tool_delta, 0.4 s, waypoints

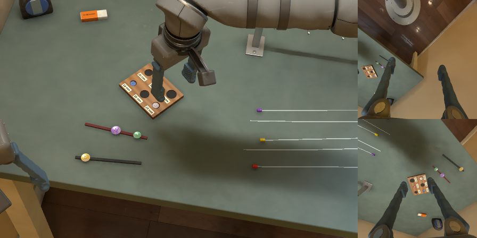R 22 954 665, -6 100 7, -79 0 -61, 60. L -241 813 358, 0 100 0, -92 0 -40, 124. Camera 1082, 3 85 52, 100 -3 0

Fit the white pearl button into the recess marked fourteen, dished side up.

done
